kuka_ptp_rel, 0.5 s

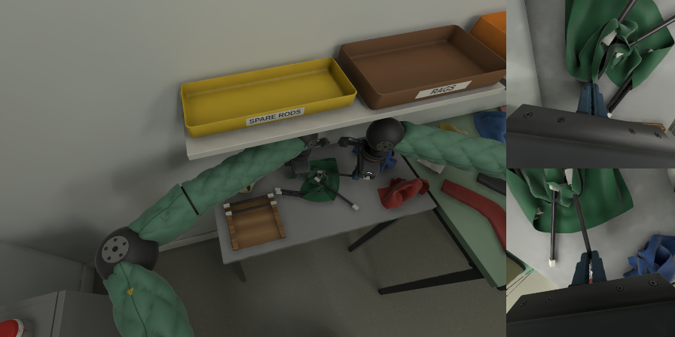R joints 91 48 -86 110 91 -93 -2, 736 -192 54, 0 1 -100, 90 -43 0, 7. L joints 91 27 -90 95 92 -87 -28, 800 -5 34, 0 -6 -100, -99 10 -1, 2. Torso joints 442. Base. Camera 417 211 748, 52 -9 -85, -21 -98 -3

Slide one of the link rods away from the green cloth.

R: PTP_REL {A1 0.03, A2 -0.38, A3 0.06, A4 3.13, A5 0.17, A6 -0.25, A7 19.74}
R: GRIP(6.6)
L: PTP_REL {A1 -1.48, A2 2.21, A3 2.06, A4 2.38, A5 1.11, A6 3.16, A7 2.00}
L: GRIP(0.7)
SET_torso({t1 -0.8})
